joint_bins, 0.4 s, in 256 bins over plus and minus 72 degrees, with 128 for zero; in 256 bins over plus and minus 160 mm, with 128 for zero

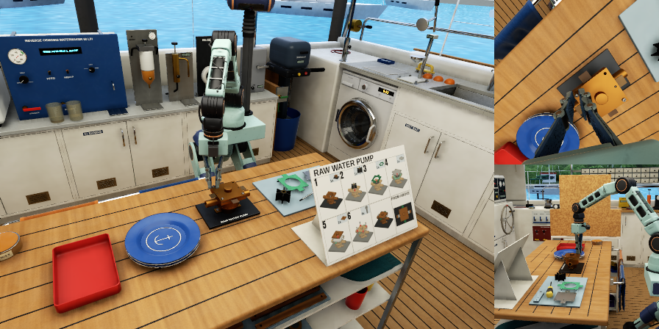R joints 35 34 5 84 -3 61 -7, 501 -295 115, 1 -1 -100, 39 92 0, 13. Torso joints 237. Base. Camera 1385 -662 745, -75 43 -50, 47 88 5

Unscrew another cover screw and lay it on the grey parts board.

114 128 108 128 141 128 208 24 128 128 128 128
